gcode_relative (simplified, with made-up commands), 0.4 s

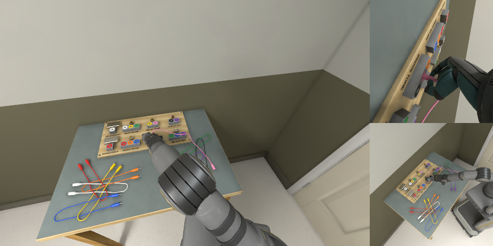R 495 403 48, 78 -13 -61, 17 98 1, 0, tips 12 30 89, 15 48 92, 5 38 52. Base. Camera 19 171 654, 69 10 -71, 15 -99 0

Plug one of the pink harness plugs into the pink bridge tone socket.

G91 G1 X-4.8 Y0.6 Z6.6 A0.0 B0.0 C0.0 S0.9
M100 (thumb) -5.3 -21.8 13.7
M100 (index) -4.8 22.3 16.2
